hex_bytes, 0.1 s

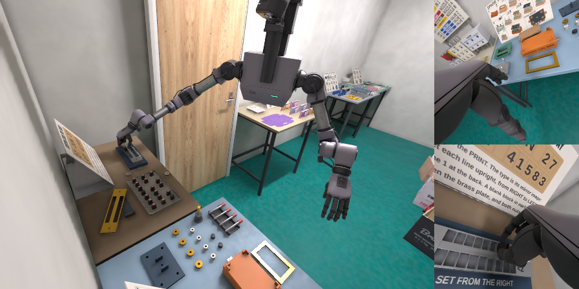R -528 730 1120, -1 100 -1, -93 -1 -38, 9, tips 15 29 124, 22 62 125, 5 45 63, -12 43 56, -28 40 51. L 485 596 586, 0 100 0, 38 0 92, 96, tips 15 12 123, 26 -105 124, 5 -106 125, -16 -106 122, -40 -102 103. Base. Camera 795, 4 51 86, 100 -8 0

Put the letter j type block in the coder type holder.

8FF7AD7E6800800800E5880080080080080080080080D80F80080D80D80D7E680D800800800800800800000800800800800800800800800800800800800800800800800800800
